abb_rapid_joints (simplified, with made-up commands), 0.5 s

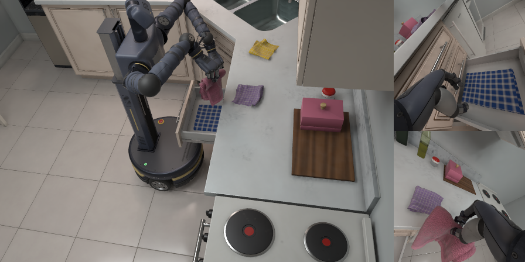R joints 136 42 -103 123 -93 96 -81, 456 -171 1075, 8 -4 -100, 91 -41 9, 5, tips 20 31 125, 26 52 126, 7 49 126, -10 43 56, -22 42 51. L joints 59 83 -88 132 69 -31 -4, 366 228 748, 3 -4 -100, -58 82 -5, 41, tips 15 -19 124, 24 -75 126, 6 -75 125, -10 -40 66, -22 -39 60. Torso joints 573. Base. Camera 765 -1379 2196, -22 60 -77, 97 21 -11
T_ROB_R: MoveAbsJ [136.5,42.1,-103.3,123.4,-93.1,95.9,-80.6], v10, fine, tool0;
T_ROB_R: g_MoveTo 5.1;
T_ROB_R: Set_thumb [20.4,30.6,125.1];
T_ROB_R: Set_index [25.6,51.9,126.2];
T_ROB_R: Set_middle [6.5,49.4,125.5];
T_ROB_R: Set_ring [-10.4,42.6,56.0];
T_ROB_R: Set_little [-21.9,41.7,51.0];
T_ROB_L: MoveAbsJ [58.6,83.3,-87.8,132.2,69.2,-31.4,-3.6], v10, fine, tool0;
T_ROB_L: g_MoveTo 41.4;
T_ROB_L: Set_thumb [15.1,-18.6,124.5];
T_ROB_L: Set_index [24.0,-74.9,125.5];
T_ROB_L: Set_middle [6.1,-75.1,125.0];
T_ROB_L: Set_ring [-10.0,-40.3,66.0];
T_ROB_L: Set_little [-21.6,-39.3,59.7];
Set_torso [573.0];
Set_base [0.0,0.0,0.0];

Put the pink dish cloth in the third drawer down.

T_ROB_R: MoveAbsJ [132.0,36.0,-100.5,130.4,-95.7,89.6,-76.9], v200, fine, tool0;
T_ROB_R: g_MoveTo 0.5;
T_ROB_R: Set_thumb [20.8,76.1,101.9];
T_ROB_R: Set_index [16.0,27.7,113.9];
T_ROB_R: Set_middle [3.5,29.6,112.0];
T_ROB_R: Set_ring [-10.1,42.2,56.1];
T_ROB_R: Set_little [-21.3,40.8,51.7];
T_ROB_L: MoveAbsJ [58.5,83.2,-87.8,132.2,69.1,-31.3,-3.5], v10, fine, tool0;
T_ROB_L: g_MoveTo 41.2;
T_ROB_L: Set_thumb [15.2,-18.4,124.5];
T_ROB_L: Set_ring [-10.0,-40.4,65.6];
T_ROB_L: Set_little [-21.4,-39.3,59.8];
